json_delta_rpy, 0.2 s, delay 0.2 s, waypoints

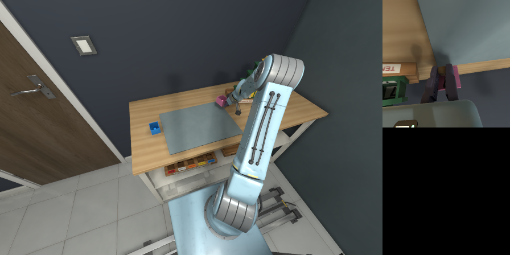R 592 -279 73, 45 14 -88, -21 98 4, 14. Base. Camera 14 159 625, 63 -21 -75, -32 -95 0

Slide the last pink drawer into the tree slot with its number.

{"arm": {"position": {"x": -31.3, "y": -104.7, "z": 0.7}, "rotation": {"roll": -2.3, "pitch": -1.1, "yaw": -26.3}, "grip": 0.00}, "base": {"forward": -0.1, "left": 0.4, "turn_left": 0.0}}
